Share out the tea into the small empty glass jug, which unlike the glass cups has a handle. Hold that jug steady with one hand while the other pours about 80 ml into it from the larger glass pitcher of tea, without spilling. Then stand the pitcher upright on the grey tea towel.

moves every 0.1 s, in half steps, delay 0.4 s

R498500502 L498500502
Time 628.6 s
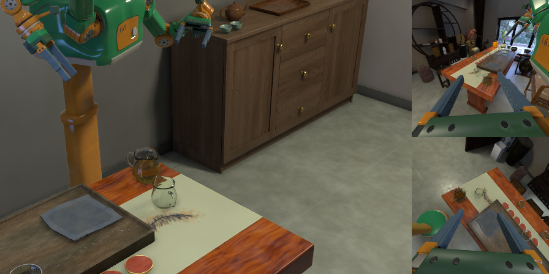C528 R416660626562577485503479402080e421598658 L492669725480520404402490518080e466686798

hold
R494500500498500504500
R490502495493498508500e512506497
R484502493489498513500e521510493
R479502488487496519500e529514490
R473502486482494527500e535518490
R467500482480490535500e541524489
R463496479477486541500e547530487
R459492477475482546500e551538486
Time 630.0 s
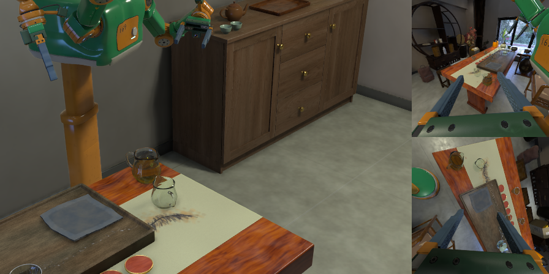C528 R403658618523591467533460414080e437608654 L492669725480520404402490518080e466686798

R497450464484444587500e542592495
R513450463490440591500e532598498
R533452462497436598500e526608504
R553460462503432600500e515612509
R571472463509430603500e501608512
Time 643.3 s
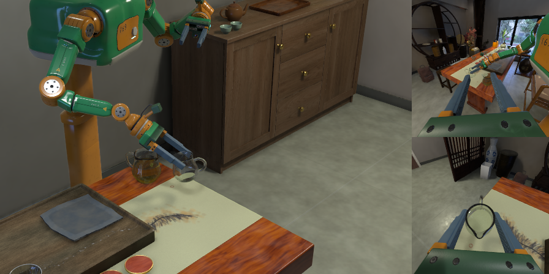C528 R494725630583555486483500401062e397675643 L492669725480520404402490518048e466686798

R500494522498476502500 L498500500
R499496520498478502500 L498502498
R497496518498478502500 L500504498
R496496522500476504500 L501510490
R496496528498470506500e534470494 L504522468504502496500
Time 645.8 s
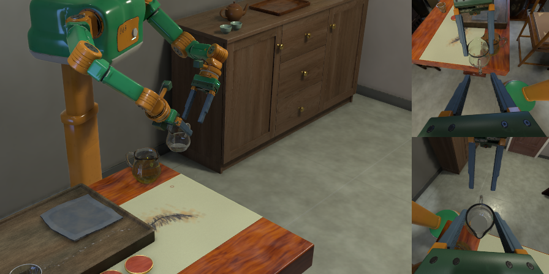C528 R486719665535571561587500450062e424647632 L494717679465571439413500549048e487681757

hold
R500498504 L498498506
hold
hold
R498498504
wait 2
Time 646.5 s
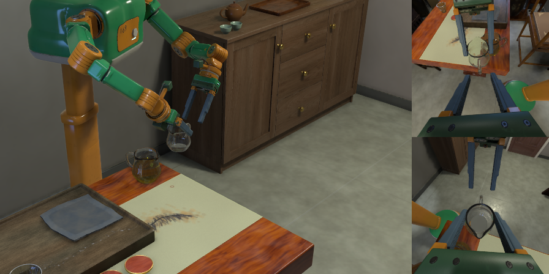C528 R487719665535571561587500450062e424647632 L494716679465571438413500549048e486681758

L496504498
L492510493
L487518483
L484524475
L486526477500498498500
L487522481
L491516487
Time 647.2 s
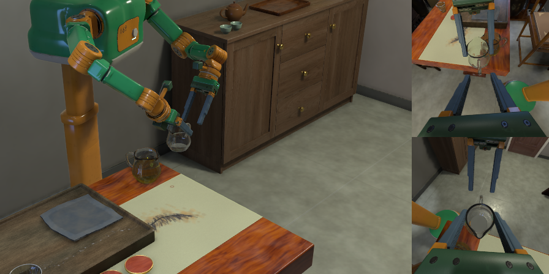C528 R487719665535571561587500450062e424647632 L494718678465571438413500549048e486682757

L493512491
hold
hold
L500500504500500500460
L498500502500500500460
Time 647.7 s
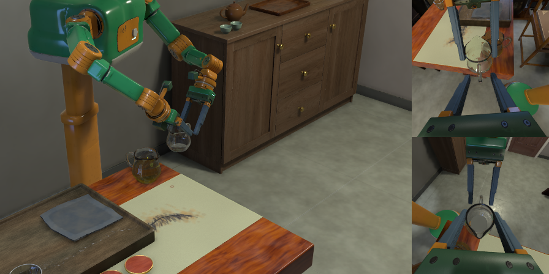C528 R487719665535571561587500450062e424647632 L491724672466571438413500548048e484682752

L498500502498500500462
hold
L500498504500500500500
hold
hold
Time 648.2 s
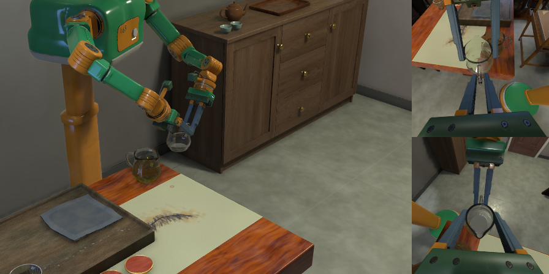C528 R487719665535571561587500451062e424647632 L490725671466571438413500548008e483682751

R498498504500500500518
hold
hold
hold
hold
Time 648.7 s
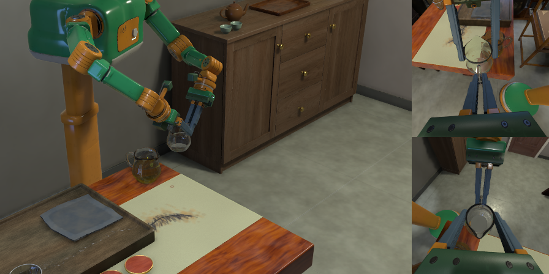C528 R487719665535571561587500450072e424647632 L490725671466571439413500549008e483682751

Re500512500
Re492524499
Re484532501
Re488528501
Re488530503
R500500504e492530503
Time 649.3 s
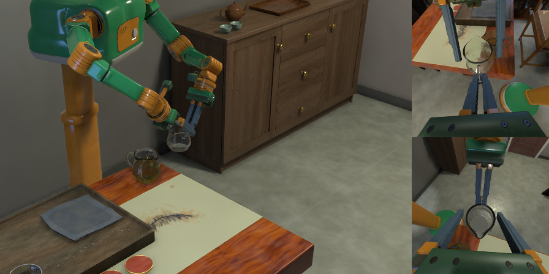C528 R487719665535571562587500451080e423649632 L490725671466571438413500549008e483682751

Re490532505 L498498502
Re489534507
R498498504e489536509
Re493534510
Re495534512
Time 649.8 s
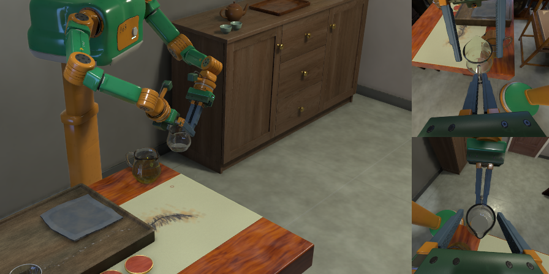C528 R487719665535571561587500451080e419657633 L490725671466571438413500548008e483682751

R500498504502500500500e499534514
Re499538518
Re499540520
Re500540522
R500498504e504542526
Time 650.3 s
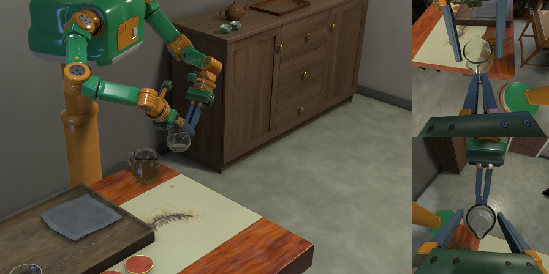C528 R486719665535571561587500451080e416664635 L490725671466571438413500549008e483682751

Re506540528
hold
R500498504500502500500
R498486498
R493472491
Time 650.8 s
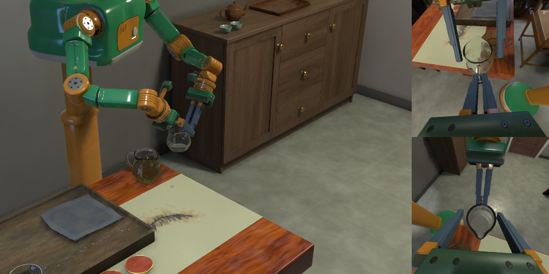C528 R486719665535571562587500451080e416674640 L490725671466571438413500549008e483681751

R485448481
R478432468
R464450445500506498500e473476484
R451484424502514494500
R443514420505524492500
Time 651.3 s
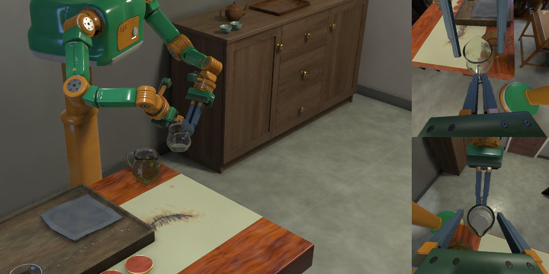C528 R485713663535571561587500450080e415674640 L490725671466571438413500549008e483681751

R441530426505532492500
R442536448502536494500
R444534474502536496500
R448530498500538496500e415496534
R451524511500538496500e418510550
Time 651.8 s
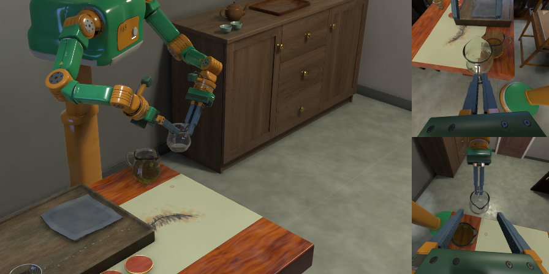C528 R473710644548567557578498437080e401669638 L490725671466571438413500549008e483681751

R455520517502540498500
R459518519502540498500
R464514524502538498500
R468512524502538498500e450510577
R472512524502538498500e462520588
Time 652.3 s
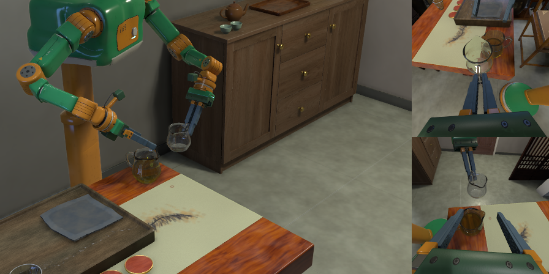C528 R461717642568563538551496414080e379669648 L490725671466571438413500549008e483681751

R472512524502538496500e477528601
R474510524504538496500e488528609
R476510522504538498500e500524614
R476512522502538498500e506512609
R477512520502538498500e509498599
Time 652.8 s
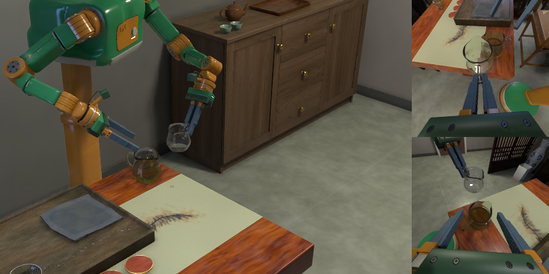C528 R453720647578561515521496402080e367672666 L490725671466571439413500549008e483681751

R477514520502538498500e514490593
R474518522502536498500e520484590
R474528526502536498500e524478584
R474540530502536498500e519472566
R482550525500528498500e514486535
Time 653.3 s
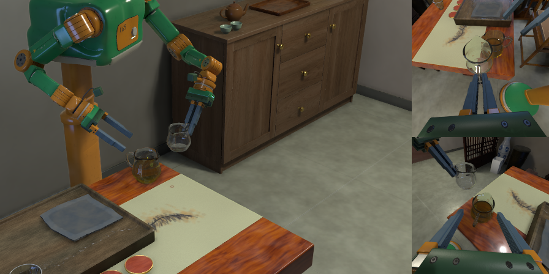C528 R447723652580559487485498401080e367676695 L490725671466571438413500549008e483681751

R493554514500514500500e506508500
R502540504502504500500e497514484
R500520500e493508481
R498508502e495502490
R498502504500500500500e496500496
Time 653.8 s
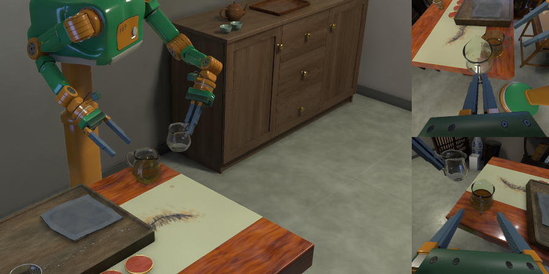C528 R442732657574557464456499410080e372671714 L490725671466571438413500548008e483681751

hold
hold
R508506497500500500468
R517516491
R525522486
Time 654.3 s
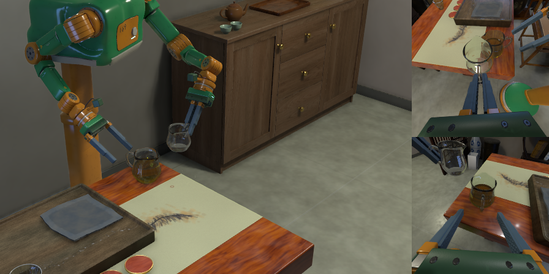C528 R442737657573557464455500411080e371673711 L490725671466571438413500549008e483681751

R527524486
R525520490
R517514493
hold
R500502500500498500500
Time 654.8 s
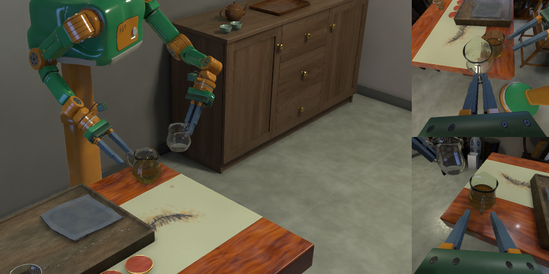C528 R447741654573557463455500411048e376679709 L490725671466571438413500548008e483681751

hold
R500500502500500500460
R500500502500500500460
R500500502500500500460
hold
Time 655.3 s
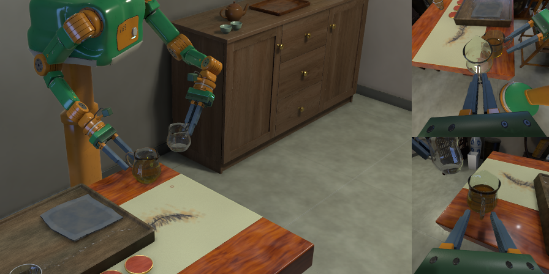C528 R450743653574557464456500410048e378682708 L490725671466571438413500549008e483681751

hold
hold
hold
hold
R498490502
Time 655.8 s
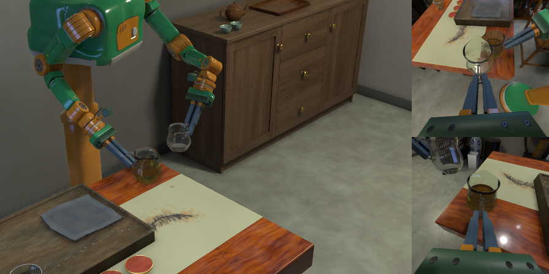C528 R450743653573557464456500410008e378682708 L490725671466571438413500549008e483681751

R496478500500498500500
R493460489498492498500
R489450483498484496500
R491460487 Le510492507
R496482496498496498500 Le521484514
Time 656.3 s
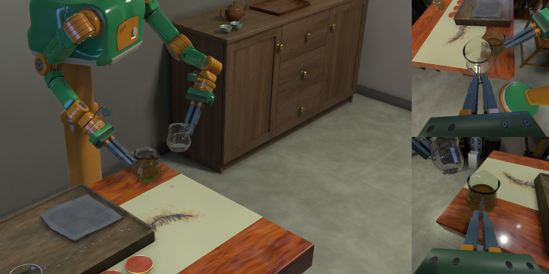C528 R450742653573558465456500410008e378682709 L490725671466571438413500549008e483681751

L502500506e525478516
R502496504 Le525476514
L504498504e523472510
R496492498498496498500 L500498502e520476505
R485480481498482498500 L496500496500498500500e510486499
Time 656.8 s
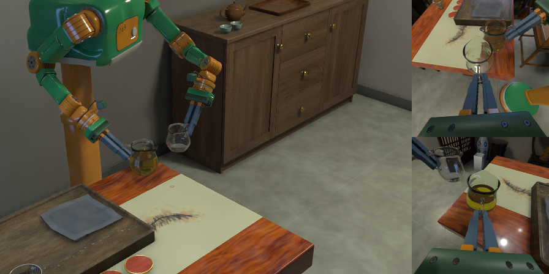C528 R448735650576558471464500407008e373679705 L490725671466571439413500549008e487679753

R474470464500468500500 L489504483500494500500
R471470454500462504500e471488406 L477512460502486498500
R473474450500464506500e494498419 L464522443502476498500
R475480450499468508500e502498420 L458534439500468498500
R475484452497468510500e504492414 L460544443498466500500
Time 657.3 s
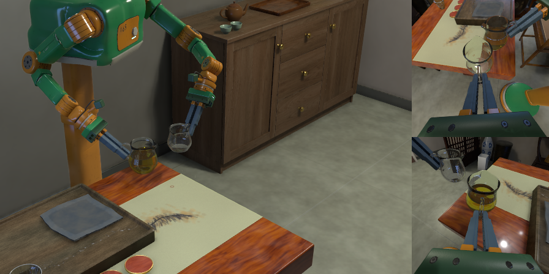C528 R446732648578558478473500404008e371678701 L490725670466571438412499548008e491674754

R475488454495466512500e510488412 L467550456496472500500
R477490452495466512500 L476550470496482500500
R481492453495466512500 L489540487
R491492457495468512500 L496526500
R514492475495472510500 L500512504500498500500
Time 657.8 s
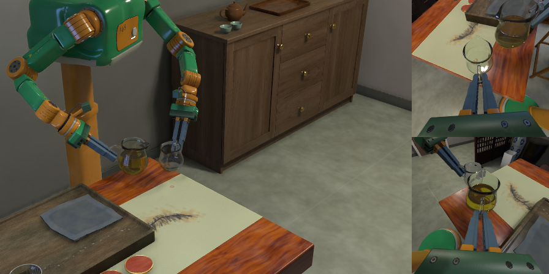C528 R439727634574566509511501401008e367675671 L480736654483573433403499523008e481678743

R531492492495478508500
R530494504496486504500
R519494509
R507496511500500498500
hold
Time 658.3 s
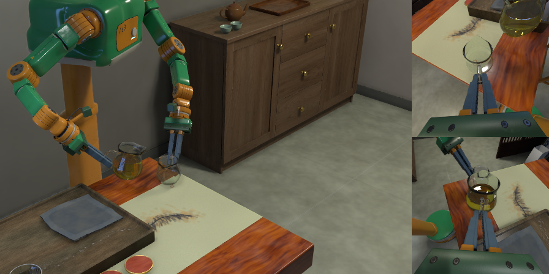C528 R440725625561575526539500408008e376670652 L479742652486573433402499519008e477680739

hold
hold
hold
hold
hold
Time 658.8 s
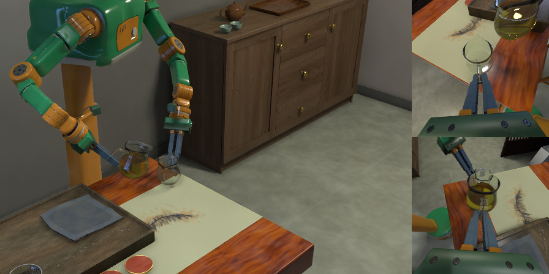C528 R442725626560575526541500409008e377670651 L479742652486573433402499519008e477680739

R504490504498500504500
R510484507495500510500
R519482511493498518500
R529484518490498523500
R531486518488500525500
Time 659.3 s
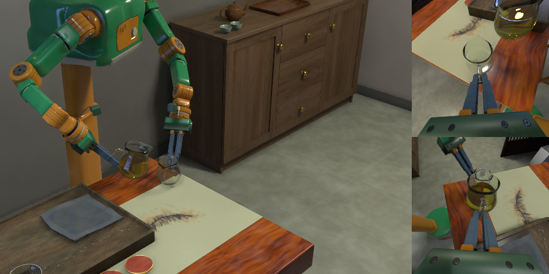C528 R442725626560576526540500409008e377670651 L479742652486573433402499519008e477680739

R525484514488500525500
R515484509488500521500
R508484507491500519500
R504486506493500518500
R502486506493498514500
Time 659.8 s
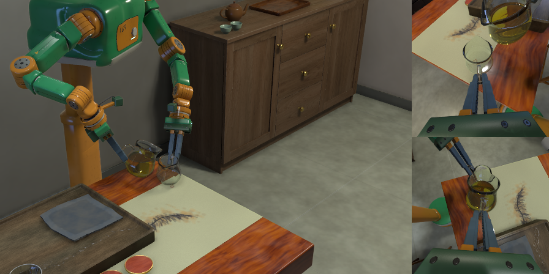C528 R449722629539590518541500409008e381661642 L479742652486573433402499519008e477680739

R502488504493500512500
R502490504495500510500
R502490504497500508500
R502490504498500506500
R500492504496500506500
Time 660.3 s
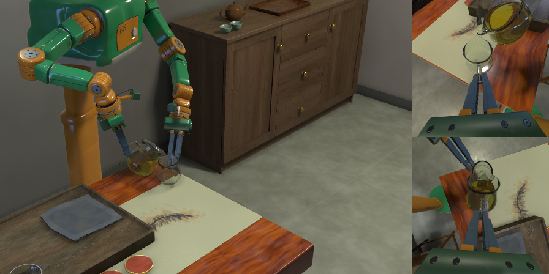C528 R451720629523597510541500409008e388652636 L479742652486573433402499519008e477680739

R500494504498500504500
R500494504498500504500
R500492504498500504500
hold
R500494504500500502500
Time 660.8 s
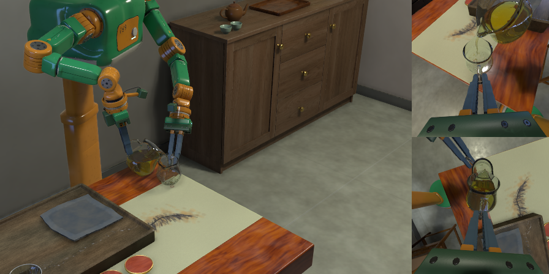C528 R451718629516598507541500409008e392647634 L479742652486573433402499519008e477680739

R500494504498500502500
R500494504498500504500
hold
R500494504498500502500
R502494504498500502500
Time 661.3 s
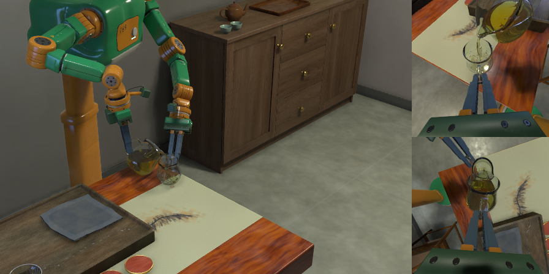C528 R451718630512599505541500409008e395643633 L479742652486573433402499519008e477680739

R500494504498500502500
R500494504500500502500
R500494504500500504500
R500494504498500504500
R502494506
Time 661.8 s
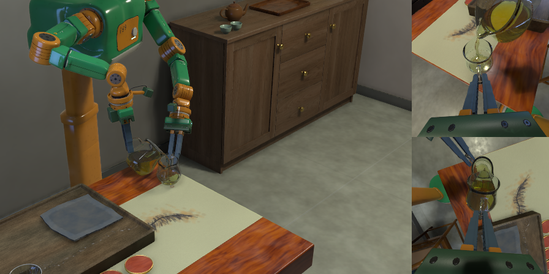C528 R452717630509600504541500409008e398640632 L479742652486573433402499519008e477680739

R500494506498500502500
R500494504
R500494504500500502500
R500494504500500502500
R500494504498500504500
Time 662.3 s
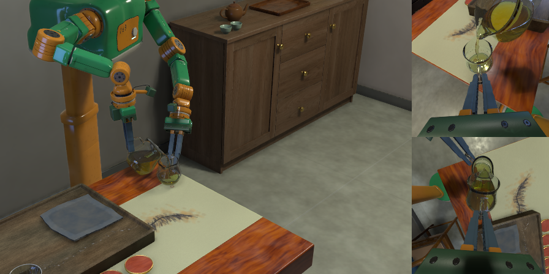C528 R452716630505600502541500409008e401637632 L479742652486573433402499519008e477680739

hold
R500494504498500502500
R500494504498500502500
R500494506498500504500
R502494504
